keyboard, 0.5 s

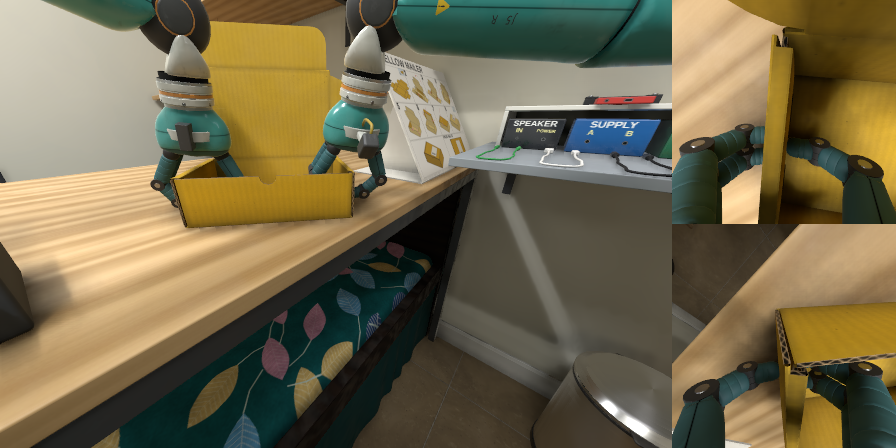R 11 125 370, -15 96 23, -98 -11 -19, 4, tips 0 -11 128, 12 10 129, -12 10 130. L -208 134 357, -12 98 12, 97 10 20, 7, tips 0 10 127, 12 -13 129, -12 -14 130. Base. Head -7 25. Camera 977, 0 42 91, 100 0 0

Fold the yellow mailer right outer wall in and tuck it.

R> f2 s1 i2 e1 l2 x4 L> d7 r70 w3 i5 e3 l8 z35 thumb 0 17 1 index 0 -18 1 middle 0 -16 1
